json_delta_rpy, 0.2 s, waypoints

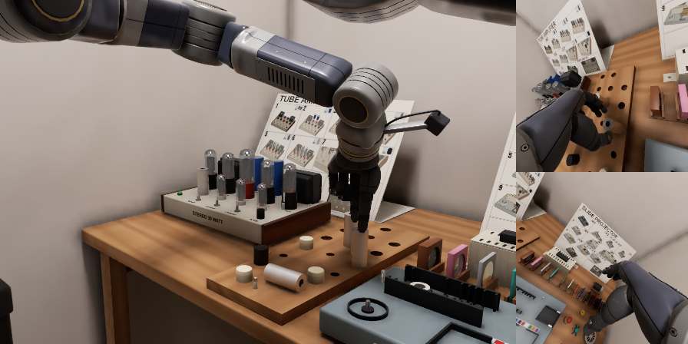R 481 -313 332, 0 0 -100, 100 0 0, 96, tips 15 -12 123, 21 106 124, 4 106 125, -13 107 122, -28 104 102. L 513 38 98, 0 0 -100, -80 -60 0, 36, tips 15 -22 124, 24 -72 126, 7 -72 126, -10 -40 66, -22 -39 60. Base. Camera -147 -355 342, 71 67 -22, 69 -73 0

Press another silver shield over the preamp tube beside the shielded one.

{"right": {"position": {"x": 0.1, "y": -0.9, "z": -0.2}, "rotation": {"roll": 0.0, "pitch": -0.1, "yaw": 0.0}}, "left": {"position": {"x": 0.0, "y": 0.0, "z": 0.5}, "rotation": {"roll": -0.1, "pitch": 0.0, "yaw": 0.0}, "thumb": {"thumb_x": 0.1, "thumb_y": 0.2, "thumb_z": 0.0}, "index": {"index_x": 0.0, "index_y": -0.1, "index_z": 0.0}, "middle": {"middle_x": 0.0, "middle_y": -0.1, "middle_z": 0.0}, "ring": {"ring_x": -0.1, "ring_y": 0.0, "ring_z": -0.1}, "little": {"little_x": 0.5, "little_y": -0.5, "little_z": -0.4}}, "base": {"forward": -0.1, "left": 0.0, "turn_left": 0.0}}
